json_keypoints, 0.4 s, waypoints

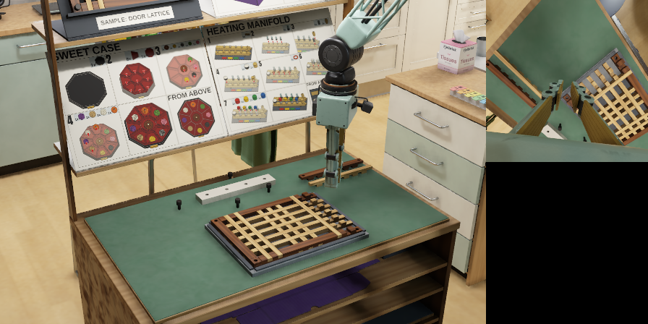R 668 317 93, 0 1 -100, -65 76 1, 22. Base. Camera -620 1306 950, 78 -43 -45, -49 -87 0
{"arm": {"points": [668.0, 316.2, 212.7, 681.4, 301.1, 92.5, 653.7, 333.2, 92.9]}, "base": [0.0, 0.0, 0.000]}

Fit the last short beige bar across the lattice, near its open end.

{"arm": {"points": [720.7, 251.7, 214.9, 739.9, 243.6, 94.9, 700.8, 259.9, 95.0]}}
